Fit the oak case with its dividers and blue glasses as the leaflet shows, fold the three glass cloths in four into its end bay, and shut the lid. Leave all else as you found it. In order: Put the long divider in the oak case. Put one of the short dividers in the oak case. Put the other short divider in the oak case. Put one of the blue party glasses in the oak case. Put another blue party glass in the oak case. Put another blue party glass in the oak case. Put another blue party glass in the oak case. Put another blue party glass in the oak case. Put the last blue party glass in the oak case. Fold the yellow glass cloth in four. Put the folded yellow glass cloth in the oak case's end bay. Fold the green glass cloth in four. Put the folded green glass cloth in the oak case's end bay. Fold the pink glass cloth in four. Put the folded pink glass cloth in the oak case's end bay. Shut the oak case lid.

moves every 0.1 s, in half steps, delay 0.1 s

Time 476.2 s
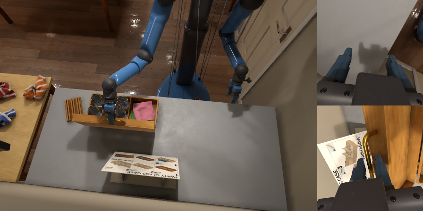C567 R433786346495582443508558581020e479763442 L621824399496593463492537593070e613777500

R500498500500500500497
hold
R500500500500500500497
R500500500
R500500500500500500497
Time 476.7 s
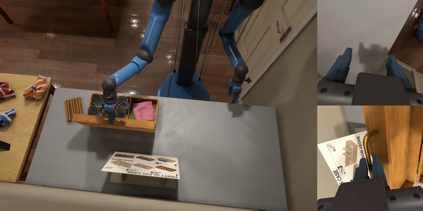C567 R433786346495582443508558581013e479763442 L621824399496593463492537593070e613777500

hold
R500498500500500500497
hold
hold
hold
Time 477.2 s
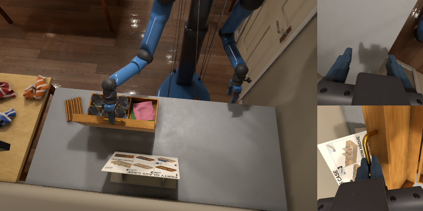C567 R433786346495582443509557581008e479763442 L621824399496593463492537593070e613777500

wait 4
R501498503
R500498504
R501496507
R502494513
R502494517499500502500
R503494520
